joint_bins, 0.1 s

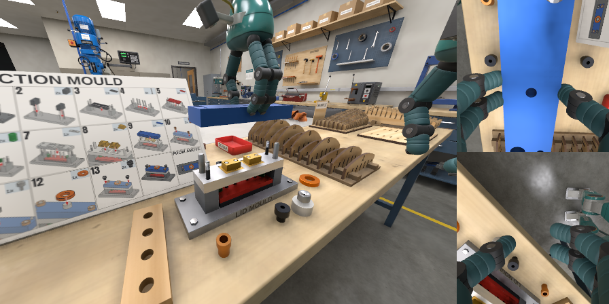R joints 86 71 -64 121 -81 92 69, 381 -201 1020, 1 1 -100, -100 -1 -1, 33, tips 0 -26 146, 12 25 147, -12 25 147. L joints 109 35 -80 76 -75 90 102, 497 17 1059, 0 0 -100, 79 62 0, 50, tips 0 32 145, 12 -35 146, -12 -35 146. Torso joints 484. Base. Head 7 22. Camera 201 11 1079, 92 11 -37, 12 -99 0

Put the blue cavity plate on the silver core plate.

128 128 128 128 128 128 128 69 128 128 128 128 128 128 128 128 128 124 127 126 130 125 124 129 70 128 128 128 128 128 128 128 128 128 128 128 128 128 128 128
